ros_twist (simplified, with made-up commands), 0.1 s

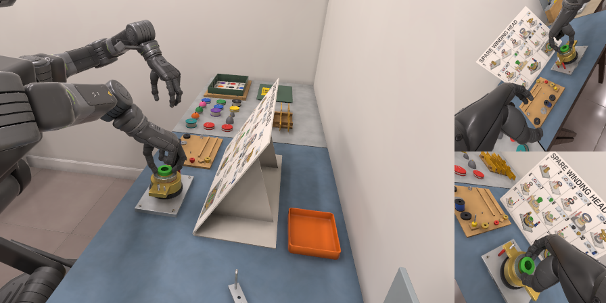R 476 -18 87, 0 0 -100, 97 26 0, 32, tips 14 23 124, 24 69 126, 7 70 126, -10 43 56, -22 42 50. L 434 274 162, 0 0 -100, -81 58 0, 61, tips 15 -9 124, 24 -85 126, 6 -85 125, -10 -40 66, -21 -40 59. Base. Camera 619 -703 533, 2 87 -50, 100 -1 3

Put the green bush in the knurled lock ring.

right_twist: {linear: {x: 0.000, y: 0.000, z: 0.000}, angular: {x: 0.00, y: 0.00, z: 0.00}}
right_gripper: {position: 0.034}
right_thumb: {thumb_x: 0.000, thumb_y: 0.000, thumb_z: 0.000}
right_index: {index_x: 0.002, index_y: 0.017, index_z: -0.001}
right_middle: {middle_x: 0.000, middle_y: 0.017, middle_z: 0.000}
right_ring: {ring_x: 0.000, ring_y: 0.000, ring_z: 0.000}
right_little: {little_x: 0.000, little_y: 0.000, little_z: 0.000}
left_twist: {linear: {x: 0.000, y: 0.000, z: 0.000}, angular: {x: 0.00, y: 0.00, z: 0.00}}
left_gripper: {position: 0.061}
left_thumb: {thumb_x: 0.000, thumb_y: 0.000, thumb_z: 0.000}
left_index: {index_x: 0.000, index_y: 0.000, index_z: 0.000}
left_middle: {middle_x: 0.000, middle_y: 0.000, middle_z: 0.000}
left_ring: {ring_x: 0.000, ring_y: 0.000, ring_z: 0.000}
left_little: {little_x: 0.000, little_y: 0.000, little_z: 0.000}
cmd_vel: {linear: {x: 0.000, y: 0.000}, angular: {z: 0.00}}
